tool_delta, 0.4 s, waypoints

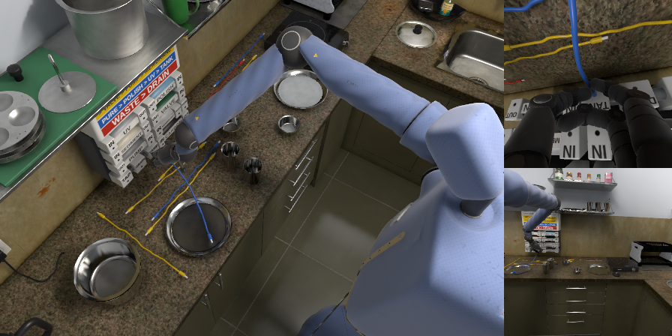R -345 1367 973, -49 73 47, -76 -9 -64, 0, tips 0 -4 167, 15 12 174, -15 -25 119. Base. Camera 1502, 0 83 55, 100 0 0

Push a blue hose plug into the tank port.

R501500498500499500500t500506497i500476488m500500500 B500500500
